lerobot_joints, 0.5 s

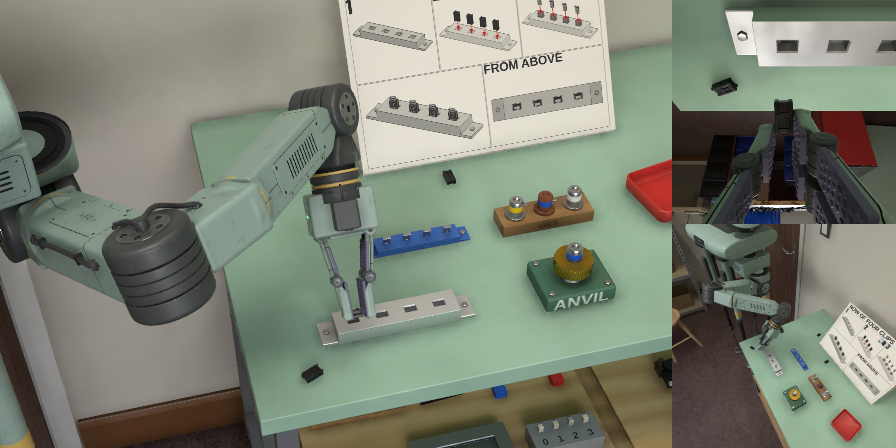R joints 85 113 -86 126 -91 111 -37, 545 -266 87, -16 -59 -79, 97 -26 0, 14. Torso joints 569. Base. Camera 86 -1140 1121, 33 66 -67, 88 -47 -3
{"j1.pos": 85.1, "j2.pos": 113.0, "j3.pos": -85.5, "j4.pos": 126.2, "j5.pos": -90.8, "j6.pos": 110.9, "j7.pos": -37.0, "grip.pos": 11, "t1.pos": 569.1, "forward.pos": 0.0, "left.pos": 0.0, "turn_left.pos": 0.0}

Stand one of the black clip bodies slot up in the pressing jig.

{"j1.pos": 82.0, "j2.pos": 111.7, "j3.pos": -93.5, "j4.pos": 127.9, "j5.pos": -96.8, "j6.pos": 110.1, "j7.pos": -32.8, "grip.pos": 9, "t1.pos": 569.2, "forward.pos": 0.1, "left.pos": 0.0, "turn_left.pos": 0.0}
